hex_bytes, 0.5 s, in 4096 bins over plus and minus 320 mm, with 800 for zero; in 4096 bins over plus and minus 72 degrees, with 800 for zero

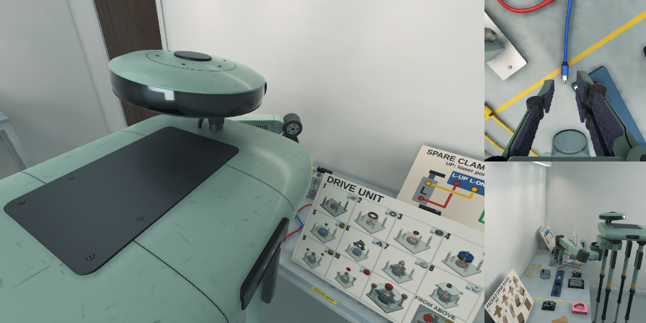R 188 601 789, 0 100 0, -95 0 -32, 31. Base. Camera 681, 1 55 84, 100 -2 0

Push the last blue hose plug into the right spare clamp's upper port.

8487FB9457FF7FF834C98800800800
